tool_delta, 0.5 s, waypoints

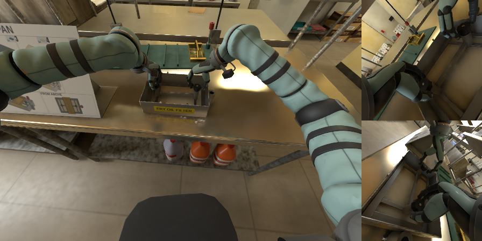R 72 326 389, 1 100 -1, -92 1 40, 36, tips 13 15 104, 20 64 105, 5 64 105. L -98 326 403, 0 100 -1, -31 0 -95, 36, tips 13 -16 105, 20 -64 106, 5 -64 105. Base. Camera 1287, 1 83 56, 100 -1 0

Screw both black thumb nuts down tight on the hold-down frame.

R499501500499499411490t500505500i500494500m500495500 L500499499501500411488t499493500i500506500m500505500 B500500500
